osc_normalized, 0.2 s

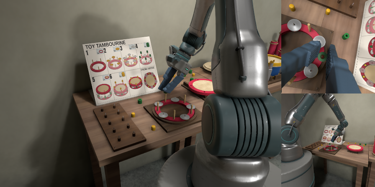R 509 -29 87, -5 55 -84, 98 17 5, 18. Camera -230 273 491, 85 -23 -48, -27 -96 -1

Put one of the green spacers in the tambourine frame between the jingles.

[-0.005, 0.003, -0.008, 0.008, 0.019, 0.000, 0.72]
